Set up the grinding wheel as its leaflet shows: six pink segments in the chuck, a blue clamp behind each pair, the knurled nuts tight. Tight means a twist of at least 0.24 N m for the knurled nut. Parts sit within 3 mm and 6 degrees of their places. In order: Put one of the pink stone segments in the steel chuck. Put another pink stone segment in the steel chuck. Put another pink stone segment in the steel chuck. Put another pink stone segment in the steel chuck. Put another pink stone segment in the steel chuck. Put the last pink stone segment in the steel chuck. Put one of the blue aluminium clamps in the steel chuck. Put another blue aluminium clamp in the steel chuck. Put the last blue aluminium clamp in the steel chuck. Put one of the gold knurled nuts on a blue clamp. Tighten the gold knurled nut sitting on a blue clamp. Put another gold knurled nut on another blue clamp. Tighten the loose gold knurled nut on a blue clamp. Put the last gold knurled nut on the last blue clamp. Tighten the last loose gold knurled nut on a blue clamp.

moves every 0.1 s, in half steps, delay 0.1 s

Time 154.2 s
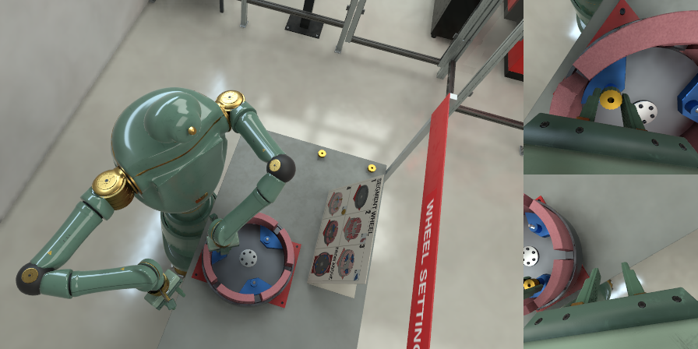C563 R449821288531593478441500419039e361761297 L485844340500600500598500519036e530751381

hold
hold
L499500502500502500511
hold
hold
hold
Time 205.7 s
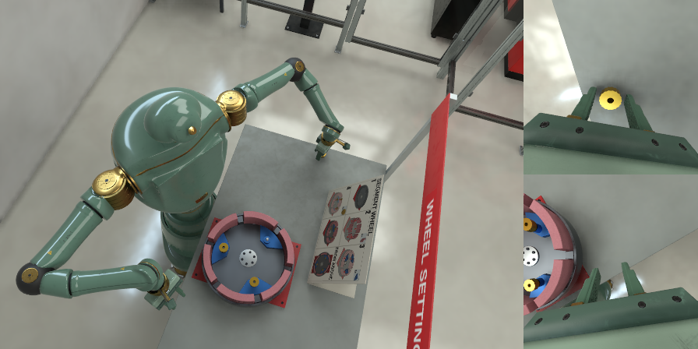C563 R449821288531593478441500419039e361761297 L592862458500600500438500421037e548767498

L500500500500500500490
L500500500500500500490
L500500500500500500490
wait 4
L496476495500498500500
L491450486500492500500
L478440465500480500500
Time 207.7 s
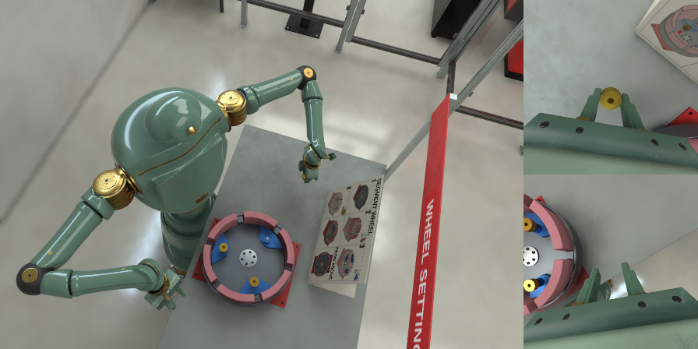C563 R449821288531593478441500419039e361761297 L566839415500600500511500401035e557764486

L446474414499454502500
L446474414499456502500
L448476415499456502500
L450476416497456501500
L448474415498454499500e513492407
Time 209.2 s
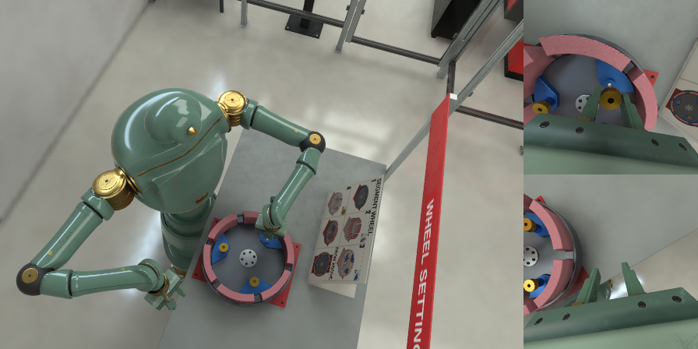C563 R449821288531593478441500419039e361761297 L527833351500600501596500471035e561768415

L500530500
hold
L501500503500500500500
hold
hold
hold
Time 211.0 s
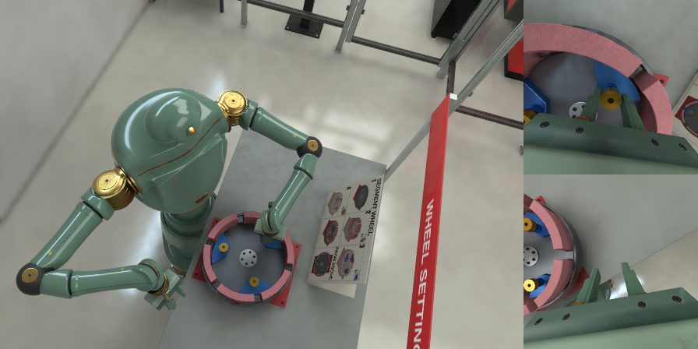C563 R449821288531593478441500419039e361761297 L527843351499600501596501472035e560775414

L500500500500548500500
L500500500498596499500
L500500500498612499500
L500500500500614500500
L500500500498612499500e498470492
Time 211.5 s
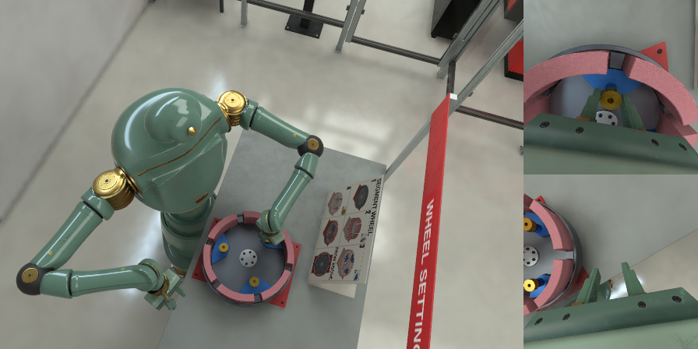C563 R449821288531593478441500419039e361761297 L527843351499600501556501417035e560771413

L500500500498612499500
L500500500498612499500
L500500500498614499500
L500500500498614499500
L500502500497612501500
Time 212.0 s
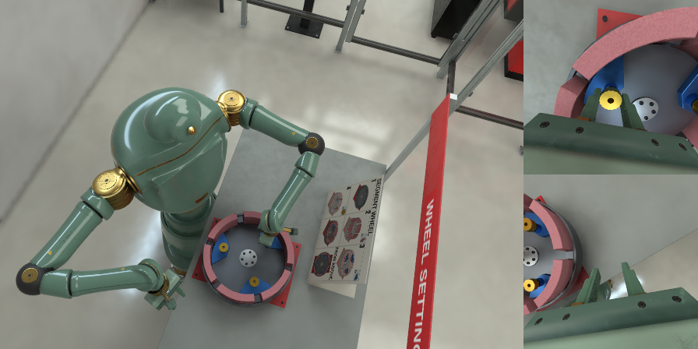C563 R449821288531593478441500419039e361761297 L527843350500600501453500412035e559764411

L500502500499612502500
L499502502499612502500
L499502502497612501500
L499502502497612501500
L499502502500612500500
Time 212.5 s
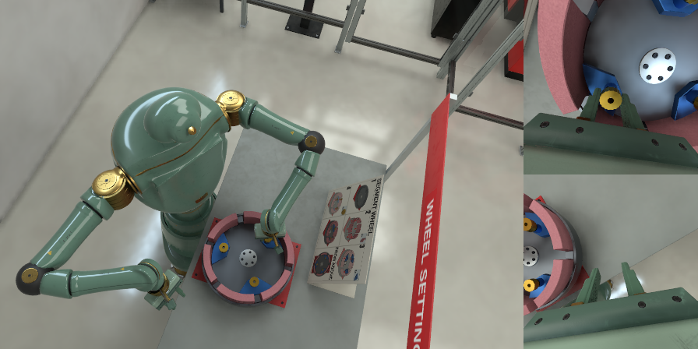C563 R449821288531593478441500419039e361761297 L527843350500600500400500500035e558759409

L499502502500614500500
L499502502500612500500
L499502502500612500500
L499502502500612500500
L499502502500614500500
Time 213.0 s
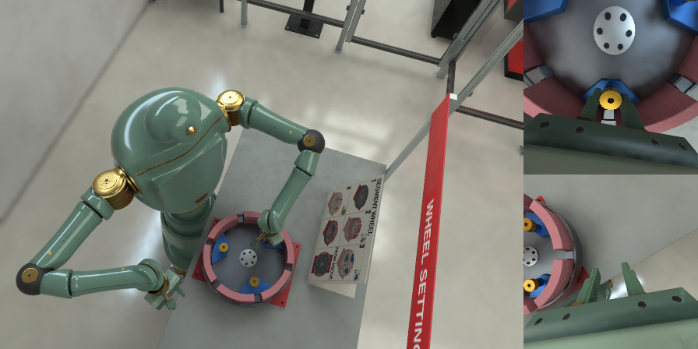C563 R449821288531593478441500419039e361761297 L527843350499600500453500589035e557755408

L499502502500614500500
L499502502500614500500
L499502502498612499500
L499502502497604501500
L499502502499564502500
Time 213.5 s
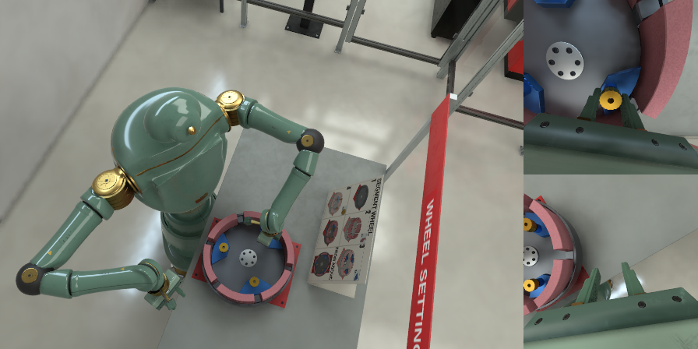C563 R449821288531593478441500419039e361761297 L527843350500600500556500583035e555751406

L499500502500522500500
hold
hold
L499502502502500501511
hold
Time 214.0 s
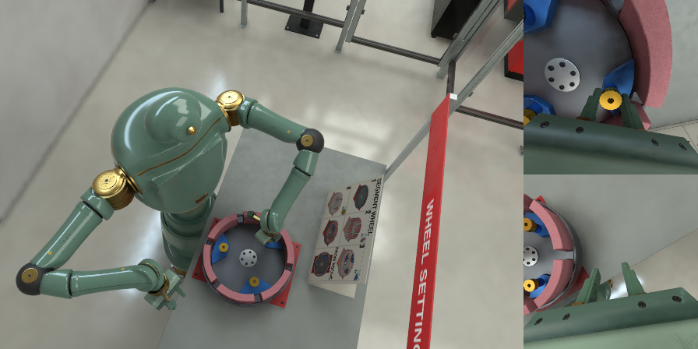C563 R449821288531593478441500419039e361761297 L527843350500600500571500570035e555750406

hold
hold
L500498500500474500500
L500498500500428500500
L500498500500396500500
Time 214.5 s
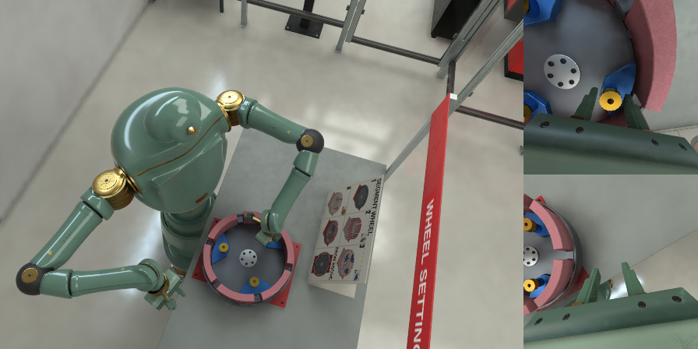C563 R449821288531593478441500419039e361761297 L527843350499600501559500581046e555751406

L500500500500388500500
L499500502500388500500e502506501
L499500502500388500500
L500498500501388498500
L500498500501388498500
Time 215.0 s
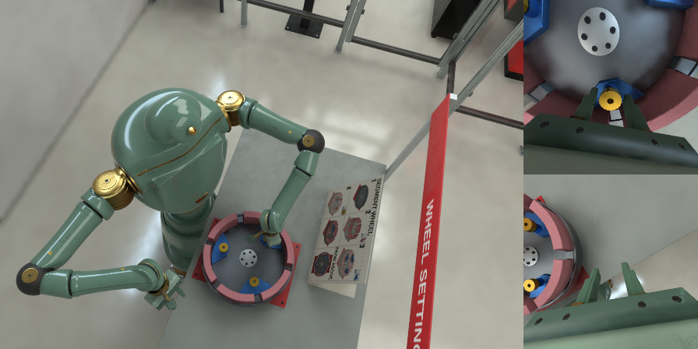C563 R449821288531593478441500419039e361761297 L527843351499600500457499590046e556753407

L500500500500386500500
L499500502500386500500
L499498502500386500500
L499500502500388500500
L500500500500390500500
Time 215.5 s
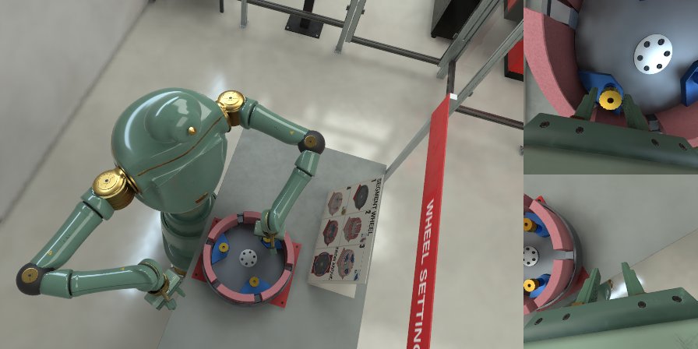C563 R449821288531593478441500419039e361761297 L527843351499600500400499504046e558757409

L500500500500386500500
L500500500500388500500
L499500502503388499500
L499498502503386499500
L500500500500386500500
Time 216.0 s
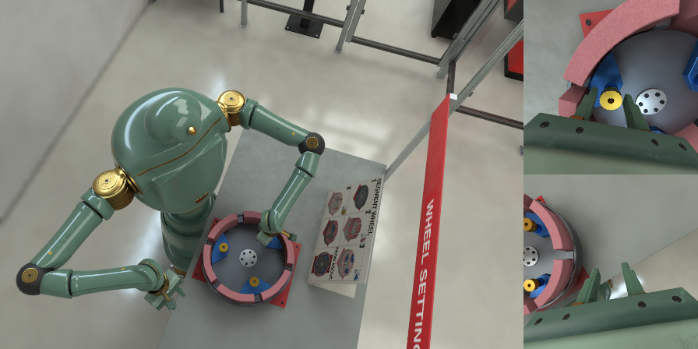C563 R449821288531593478441500419039e361761297 L527843351499600501450500413046e559763410

L500500500500388500500
L499500502500388500500
L499498502500388500500e502518508
L499498502500386500500
L500500500502386501500
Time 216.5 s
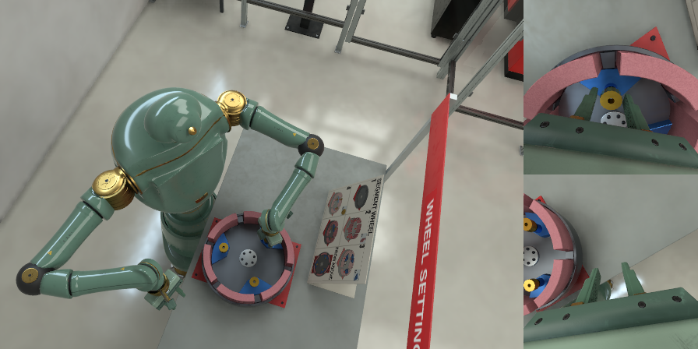C563 R449821288531593478441500419039e361761297 L527843351499600500554500416046e560769413

L500500500502388501500
L500500500500412500500
L499500502500460500500
hold
hold
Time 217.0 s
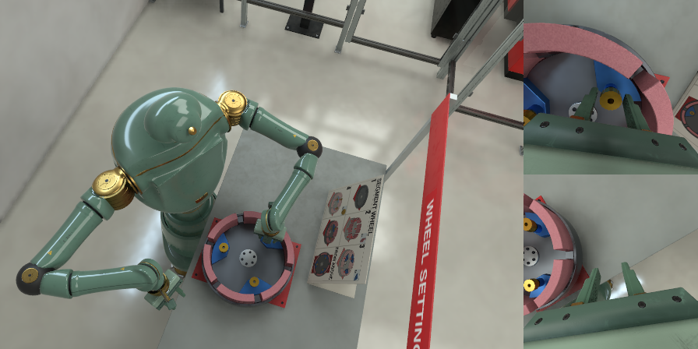C563 R449821288531593478441500419039e361761297 L527843351499600500596501473046e560775414

L500500500500502500460
L500500500500500500460
L499498502500500500460
hold
L499498502500508500500
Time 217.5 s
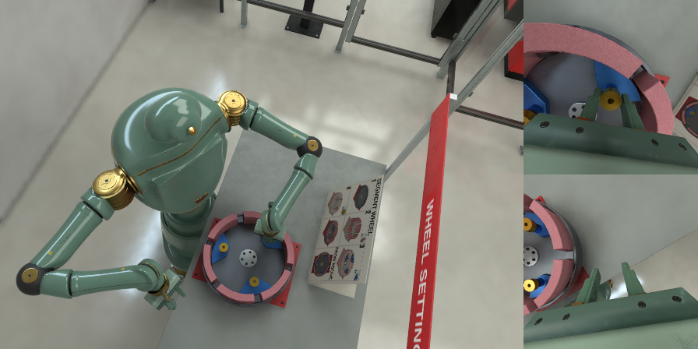C563 R449821288531593478441500419039e361761297 L527843351499600500596501472035e560775414

L499498502500548500500
L501498503500592500500
L501498503500610500500
L501500503498612499500
L499500502498614499500e499468493
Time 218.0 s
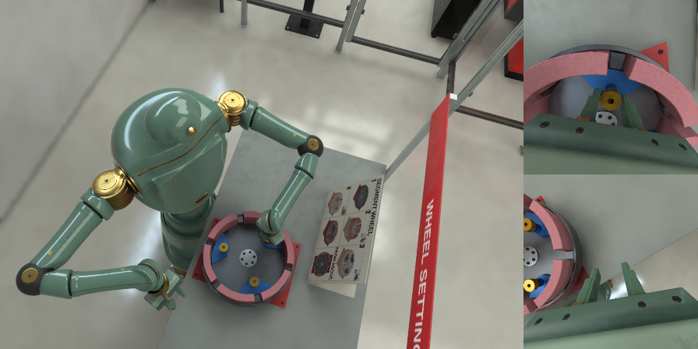C563 R449821288531593478441500419039e361761297 L527843351499600500557501418035e560771413

L499500502498614499500
L499500502498614499500
L501500503498612499500
L501500503498612499500
L501500503498614499500
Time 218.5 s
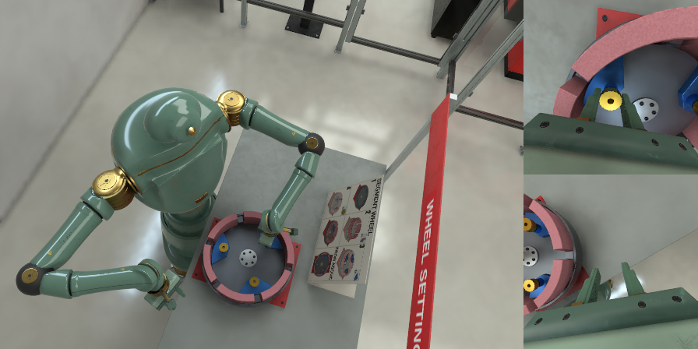C563 R449821288531593478441500419039e361761297 L527843350499600501453500412035e559764411

L499500502498614499500
L501500503499612502500
L500500504499612502500
L500500504500612500500
L500500504500612500500
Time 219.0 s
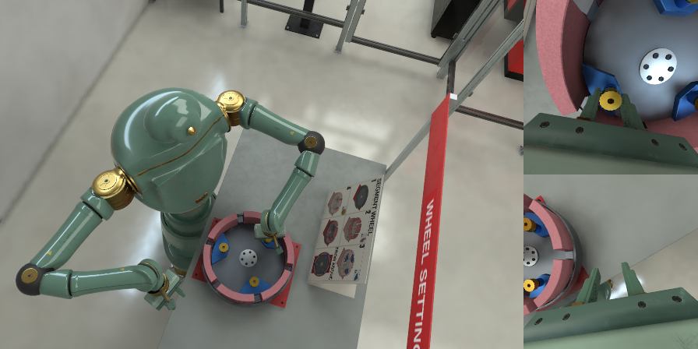C563 R449821288531593478441500419039e361761297 L527843350500600500400500500035e558759409

L501500503500614500500
L501500503500614500500
L501500503500612500500
L501500503500614500500
L501500503500614500500
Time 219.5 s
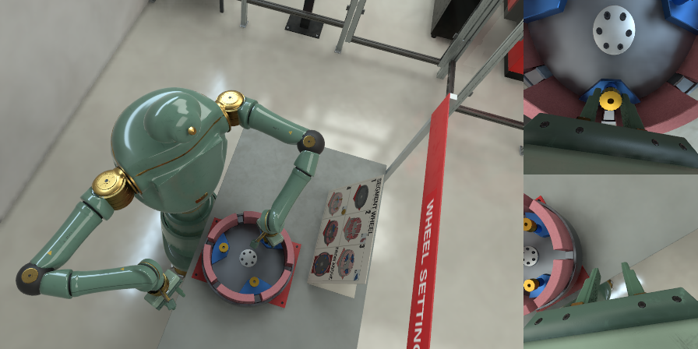C563 R449821288531593478441500419039e361761297 L527843350499600500454499589035e557755407

L501500503500612500500
L501500503499612502500
L501500503499614502500
L501500503498604499500
L499500502498564499500
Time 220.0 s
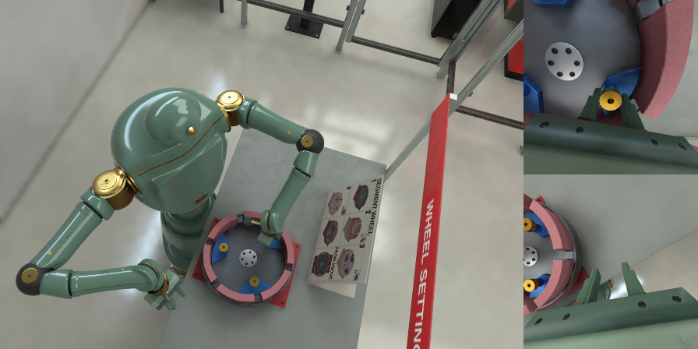C563 R449821288531593478441500419039e361761297 L527843350499600501556500583035e555751406

L499500502500522500500
hold
hold
L499500502499500502511
hold
L499498502500500500500
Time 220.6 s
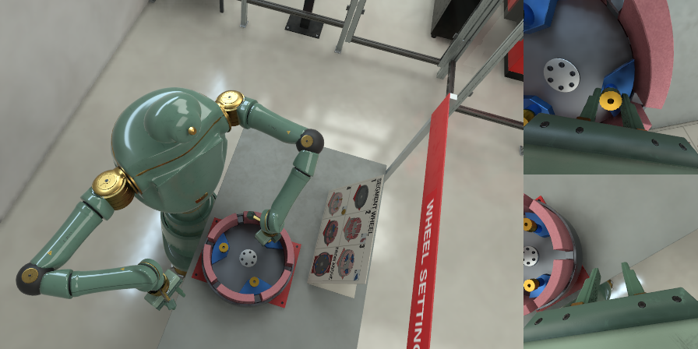C563 R449821288531593478441500419039e361761297 L527844351499600500571500570045e555751406

L500498500
L500498500500492500500
L500500500500452500500
L500500500500410500500
L500500500500390500500e502506501
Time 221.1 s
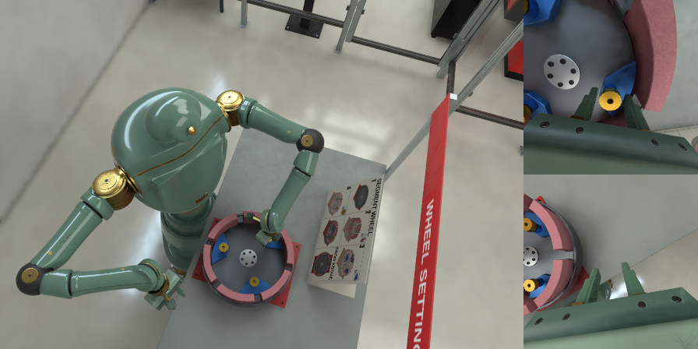C563 R449821288531593478441500419039e361761297 L527843351499600500559500581046e555751406

L500498500500386500500
L500498500500386500500
L501500503500388500500
L501500503502386501500
L500498500500388500500
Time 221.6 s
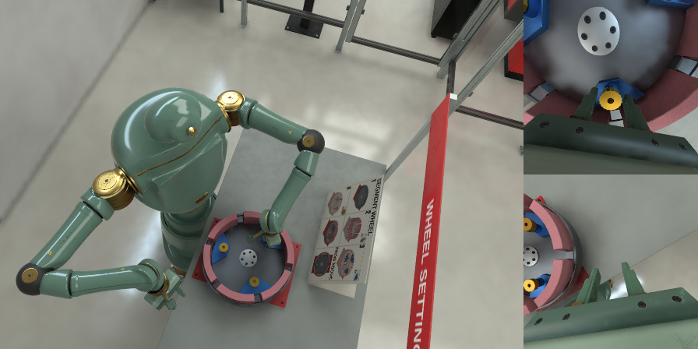C563 R449821288531593478441500419039e361761297 L527844351499600500457500590046e556754407

L499500502500388500500
L499500502500388500500
L500500500502388501500
L500498500503388499500
L500498500501386498500
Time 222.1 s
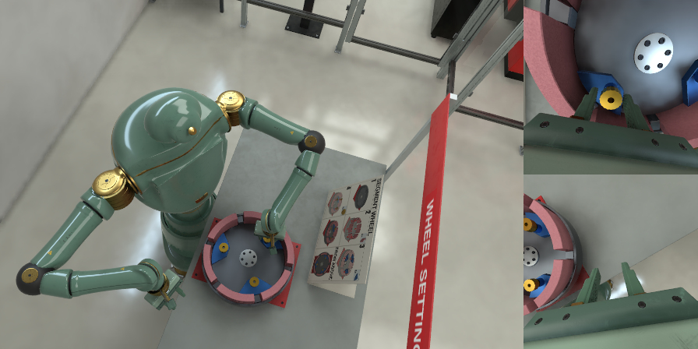C563 R449821288531593478441500419039e361761297 L527844351499600500400499504046e558758409

L499500502500386500500
L499500502500388500500
L500500500501388498500e501514503
L500500500501388498500
L500498500500386500500
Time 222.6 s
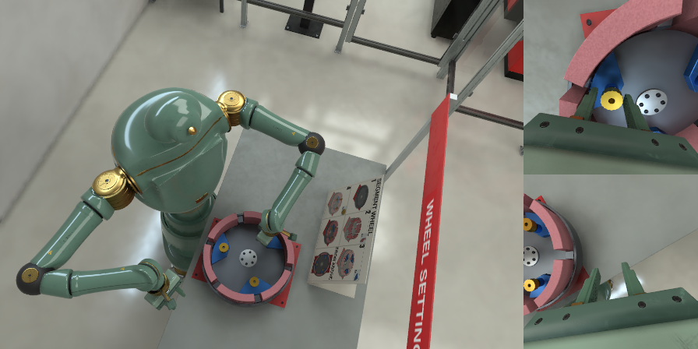C563 R449821288531593478441500419039e361761297 L527844351499600500450500414046e559763411

L499500502500388500500
L499500502500388500500
L499500502500388500500
L500500500502388501500
L500498500502388501500e500520504
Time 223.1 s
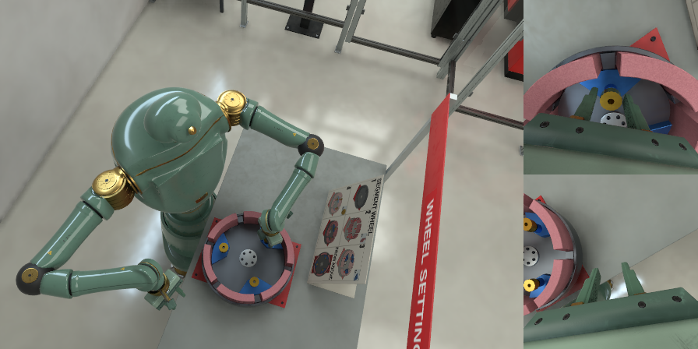C563 R449821288531593478441500419039e361761297 L527844351500600500554500416046e560770413

L499498502500394500500
L499500502500436500500
L500500500500478500500
hold
hold
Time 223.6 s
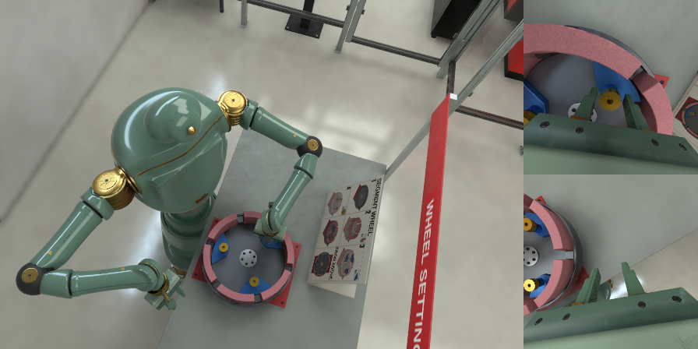C563 R449821288531593478441500419039e361761297 L527843351499600500596501473046e560775414

L499500502500502500460
L499500502500502500460
L500500500500500500465
hold
L500500500500508500500
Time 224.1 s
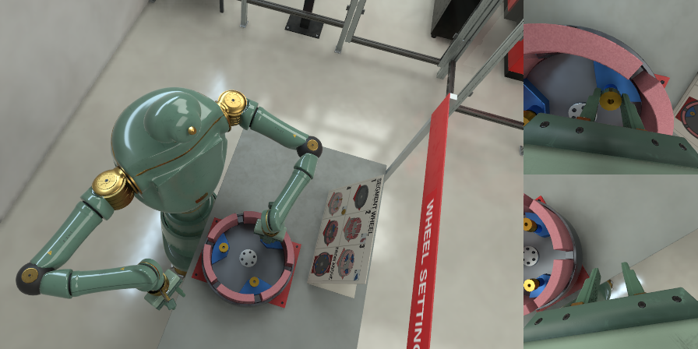C563 R449821288531593478441500419039e361761297 L527843351499600500596501472035e560775414

L500500500500548500500
L500500500500592500500
L500500500498610499500
L500500500498612499500
L500500500500614500500
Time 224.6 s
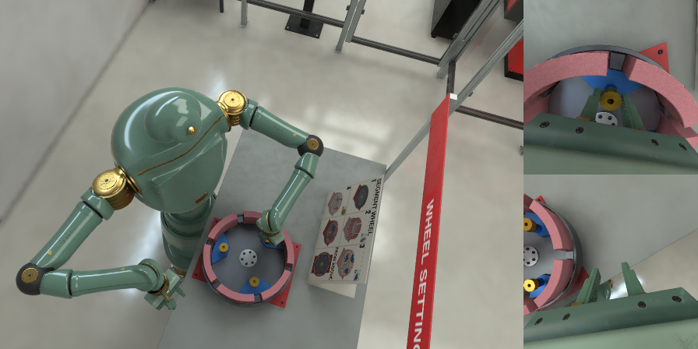C563 R449821288531593478441500419039e361761297 L527844351499600500556501417035e560771413

L499500502498614499500
L499500502498612499500
L499500502500612500500
L499500502500614500500e496472491
L499500502499612502500
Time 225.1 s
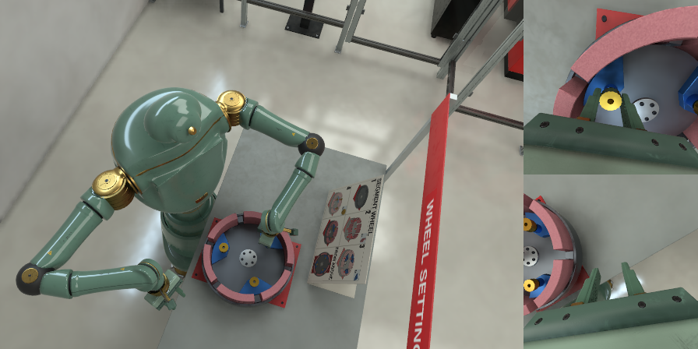C563 R449821288531593478441500419039e361761297 L527844350500600501453500412035e559765411

L499500502499612502500
L498500504497612501500
L498500504497614501500
L498500504500612500500
L500500504500612500500
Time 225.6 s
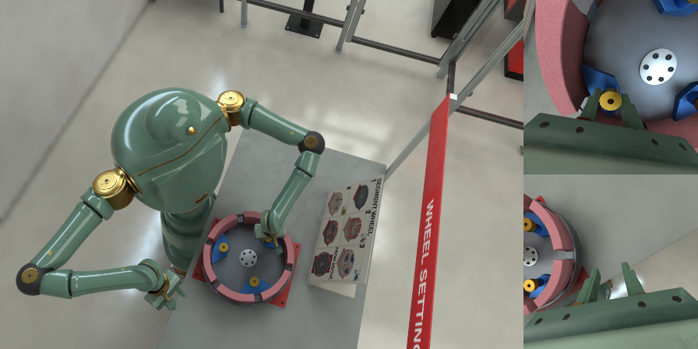C563 R449821288531593478441500419039e361761297 L527844350500600500400500500035e558759409

L501500503500614500500
L501500503500612500500
L501500503500612500500
L501500503500612500500
L501500503500612500500
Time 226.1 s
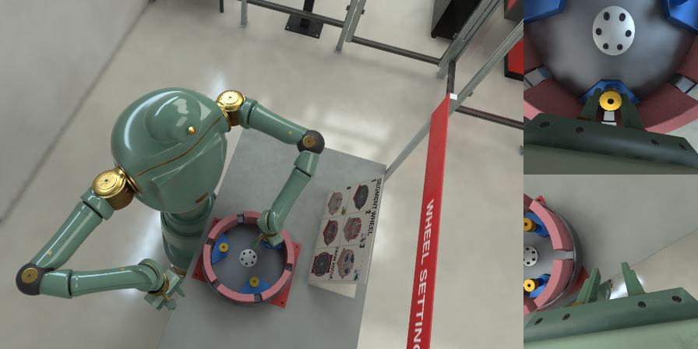C563 R449821288531593478441500419039e361761297 L527844350499600500454499589035e556754407

L501500503500614500500
L501500503500612500500
L502500501498612499500
L502500501497606501500
L502500501499564502500
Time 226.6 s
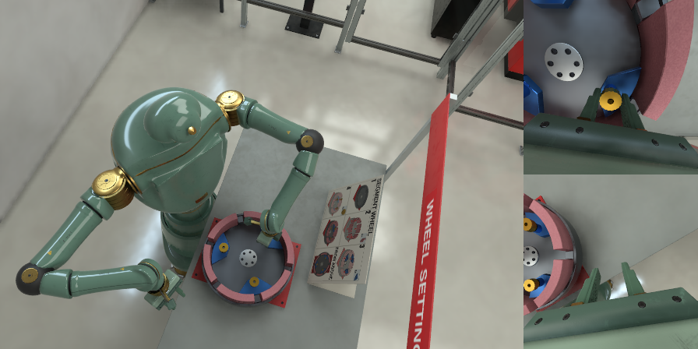C563 R449821288531593478441500419039e361761297 L527844351500600500557500582035e555751405

hold
hold
L500500500500500500500
hold
L500500500500500500511
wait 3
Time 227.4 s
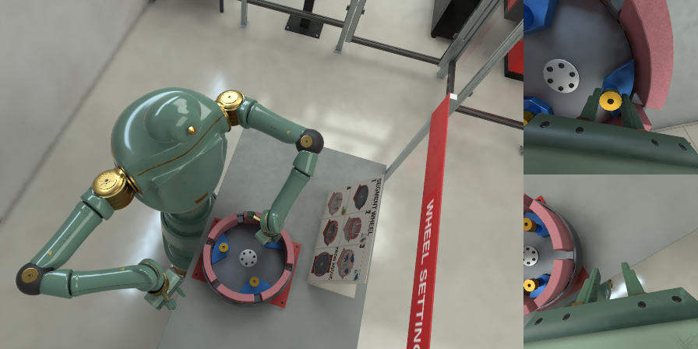C563 R449821288531593478441500419039e361761297 L527844351499600501571500570035e555750405

hold
hold
L499498502500492500500
L499498502500452500500
L500500500500408500500
L500500500500390500500
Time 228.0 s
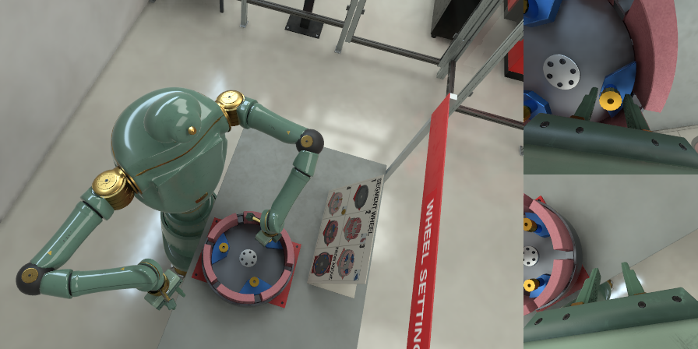C563 R449821288531593478441500419039e361761297 L527844351499600501559500581046e555751405

L499500502500388500500
L499500502500386500500e504508505
L500498500500386500500
L500498500501388498500
L500500500501388498500
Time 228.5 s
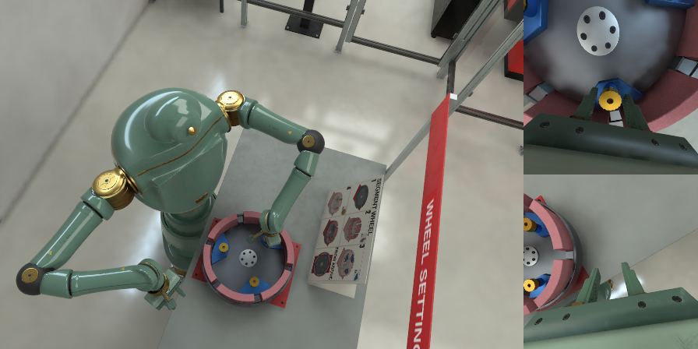C563 R449821288531593478441500419039e361761297 L527844351499600500457499590046e556754407

L500500500500386500500
L502498501500388500500
L501498503500388500500
L499500502500386500500
L500500500500386500500
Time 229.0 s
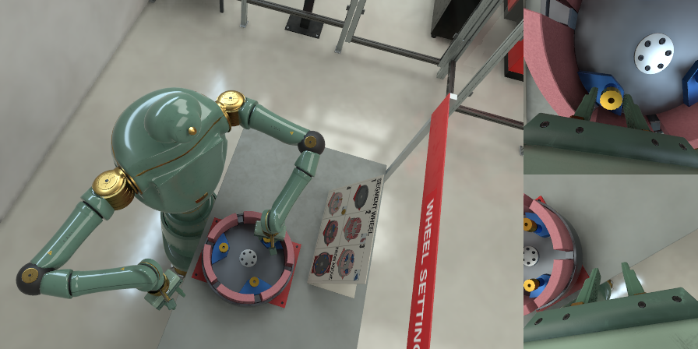C563 R449821288531593478441500419039e361761297 L527844351499600500400499504046e558758409

L500500500500388500500
L500500500500388500500e503512506
L499500502502388501500
L499498502503388499500
L499500502501388498500
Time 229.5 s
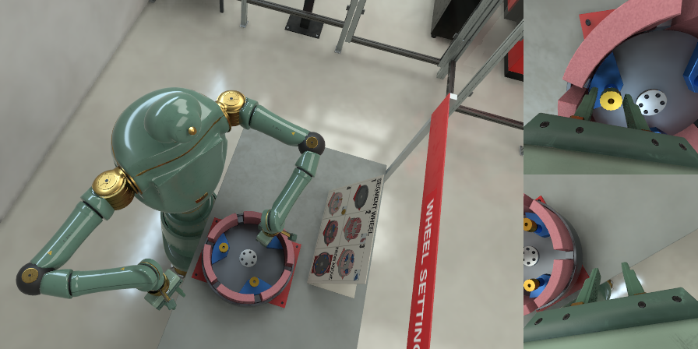C563 R449821288531593478441500419039e361761297 L527844351499600500450500413046e559763411

L500500500500388500500
L500500500500388500500
L500498500500386500500
L499498502500388500500
L499500502502386501500
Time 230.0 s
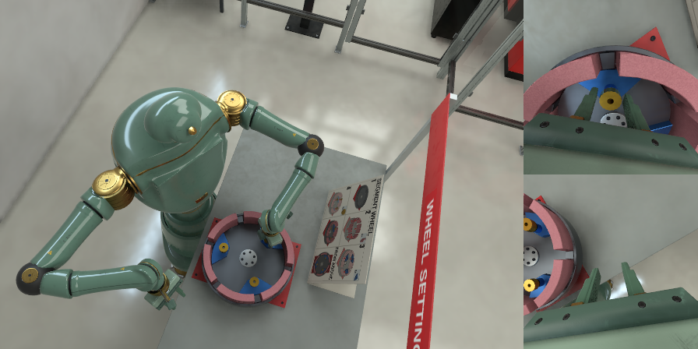C563 R449821288531593478441500419039e361761297 L527844351499600500553500415046e560770413

L500500500502394501500
L500500500500438500500
L499500502500478500500
hold
hold
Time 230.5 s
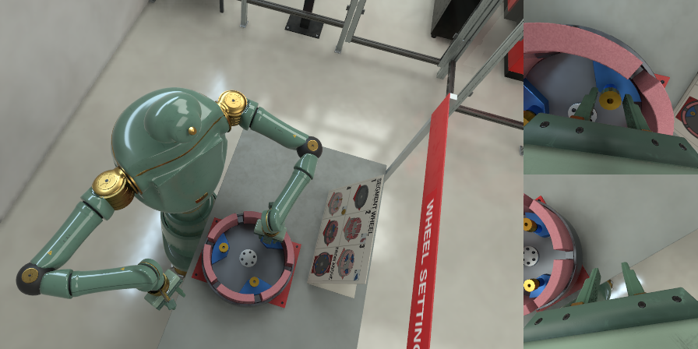C563 R449821288531593478441500419039e361761297 L527844351499600500596501472046e560775414

L500500500500502500460
L500500500500502500460
L500498500500500500490
L500498500500500500490
L500498500498508499490
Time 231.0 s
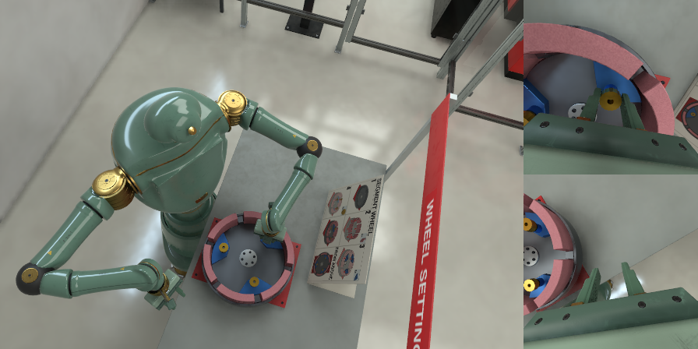C563 R449821288531593478441500419039e361761297 L527844351499600501596501472035e559775414

L500498500498548499500e500480496
L500500500500592500500
L500500500498610499500
L500500500498612499500
L499500502498614499500
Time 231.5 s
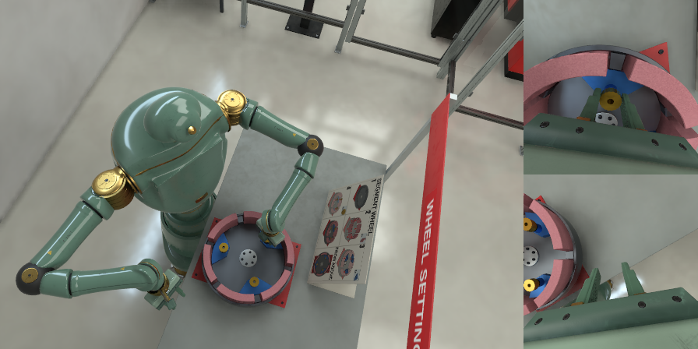C563 R449821288531593478441500419039e361761297 L527844351499600500556501417035e560770413

L499500502498612499500
L499500502498612499500
L499500502498612499500
L499500502500614500500
L498500504500612500500
